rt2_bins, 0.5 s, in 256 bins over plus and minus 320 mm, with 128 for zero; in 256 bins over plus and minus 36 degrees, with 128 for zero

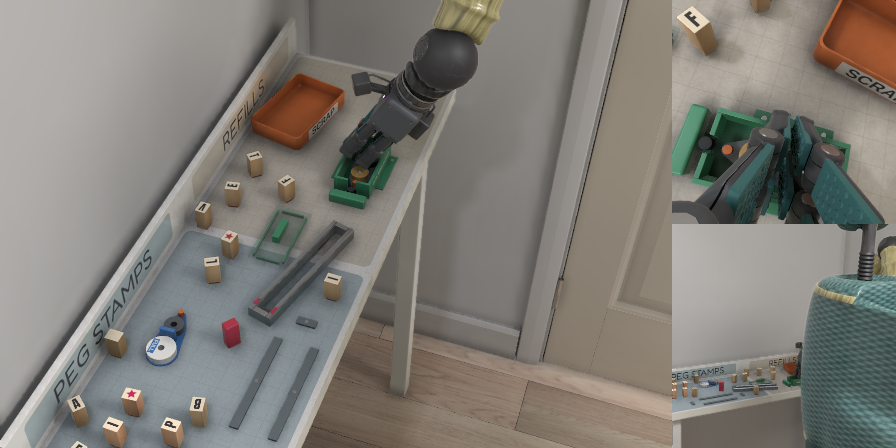R 682 -400 44, 50 -9 -86, -18 -98 0, 4. Camera 534 758 1068, 11 -69 -71, -99 -16 0

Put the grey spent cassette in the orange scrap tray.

0 135 121 147 128 129 128 255
